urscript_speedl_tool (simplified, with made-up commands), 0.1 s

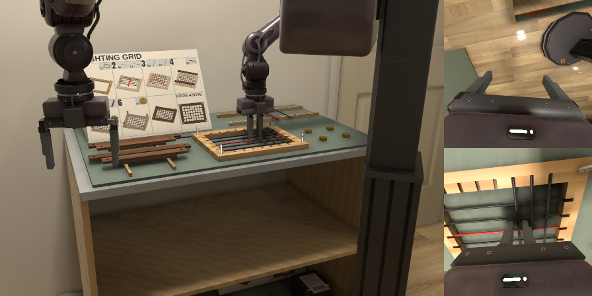R 104 431 1391, 0 100 0, 93 0 38, 19. L -268 302 808, 0 100 0, 99 0 12, 110. Base. Camera 463, 0 32 95, 100 0 0

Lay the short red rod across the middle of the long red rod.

right: speedl(in_tool([0.001, 0.000, -0.080, 0.00, 0.00, 0.00]), a=5)
right: rq_move(211)
left: speedl(in_tool([0.000, 0.000, 0.000, 0.00, 0.00, 0.00]), a=5)
left: rq_move(0)
set_base([0.000, 0.000, 0.00])
